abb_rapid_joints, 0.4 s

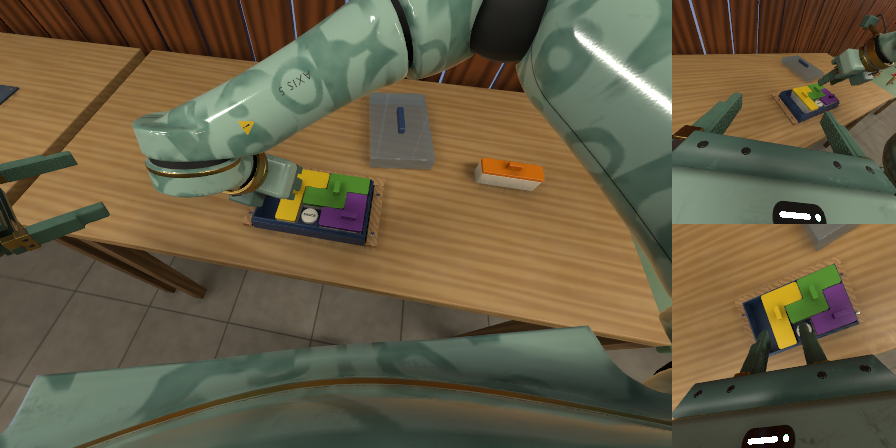R joints 109 -10 -106 99 -143 113 97, 423 60 152, 48 -22 -85, -42 -91 0, 40. L joints -24 48 39 126 133 -67 144, 390 327 212, 60 -75 -29, -78 -63 0, 110. Torso joints 312. Base. Camera 140 -6 510, 47 -4 -88, -8 -100 0
T_ROB_R: MoveAbsJ [108.8,-9.5,-106.4,99.3,-143.0,113.4,97.0], vmax, fine, tool0;
T_ROB_R: g_MoveTo 40.4;
T_ROB_L: MoveAbsJ [-23.9,47.7,38.6,125.9,132.8,-66.6,144.2], vmax, fine, tool0;
T_ROB_L: g_MoveTo 110.0;
Set_torso [312.4];
Set_base [0.0,0.0,0.0];

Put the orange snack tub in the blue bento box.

Set_base [0.1,83.3,-7.5];
